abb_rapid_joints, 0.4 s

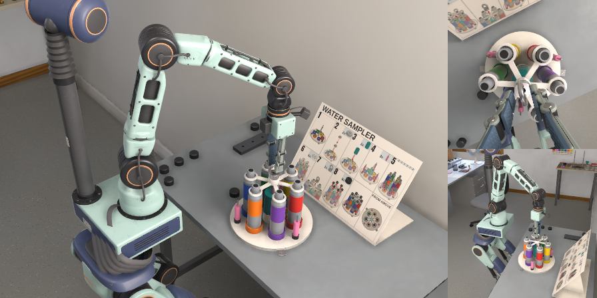R joints 26 8 0 111 0 61 -13, 396 -181 242, 1 0 -100, -23 -97 0, 28. Torso joints 293. Base. Camera -561 -1100 1264, 51 62 -59, 77 -64 0
MoveAbsJ [26.3,7.8,-0.2,110.8,0.2,61.0,-13.5], vmax, fine, tool0;
g_MoveTo 28.2;
Set_torso [293.0];
Set_base [0.0,0.0,0.0];

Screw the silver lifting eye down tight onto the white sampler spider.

MoveAbsJ [26.3,7.8,-0.2,110.8,0.2,61.0,-13.4], vmax, fine, tool0;
g_MoveTo 0.0;
Set_base [0.0,-0.1,0.0];
